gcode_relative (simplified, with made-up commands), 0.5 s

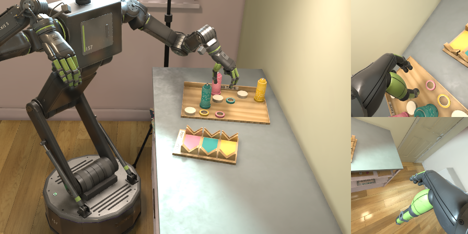R 375 -360 412, 0 0 -100, 100 0 0, 96, tips 15 -12 123, 21 106 124, 4 106 125, -13 107 122, -28 104 102. L 522 329 174, 1 0 -100, -94 -34 -1, 53, tips 15 -13 124, 23 -80 125, 7 -81 125, -10 -40 66, -21 -39 60. Base. Camera 1393 -1064 1081, -52 65 -56, 75 65 5

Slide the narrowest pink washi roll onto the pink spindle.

T2 G91 G1 X1.3 Y-1.7 Z-62.7 A-0.1 B-0.3 C0.0 S53.4
